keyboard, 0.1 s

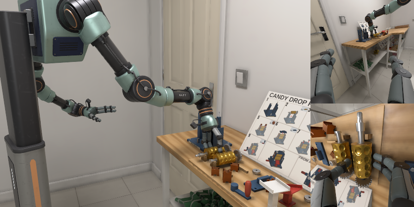R 242 447 1024, 18 88 -44, -34 47 81, 52, tips 0 -35 145, 12 34 146, -12 34 146. L -288 408 1464, 90 2 -43, -42 19 -89, 126, tips 0 75 145, 12 -74 147, -12 -74 147. Base. Camera 1339, 0 23 97, 100 2 0

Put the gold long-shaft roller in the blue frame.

R> x1 thumb 0 2 0 index 0 -2 0 middle 0 -2 0
